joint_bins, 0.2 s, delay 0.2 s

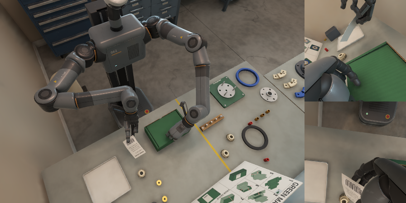R joints 74 71 -71 130 65 -90 -72, 550 -207 1037, 77 -45 -45, -37 26 -89, 56, tips 17 11 124, 27 85 125, 6 83 125, -13 41 66. L joints 100 41 -125 66 -5 46 100, 625 22 951, -8 -1 -100, -18 98 1, 16, tips 17 -24 124, 26 -69 125, 6 -44 75, -13 -40 67. Torso joints 652. Base. Camera 814 -245 1892, -40 25 -88, 51 86 2

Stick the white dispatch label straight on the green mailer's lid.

128 128 128 128 128 128 128 145 128 128 128 128 127 128 128 128 128 128 128 128 128 128 128 128 128 128 128 48 128 128 128 128 128 128 128 128 128 128 128 128 128 128 128 128
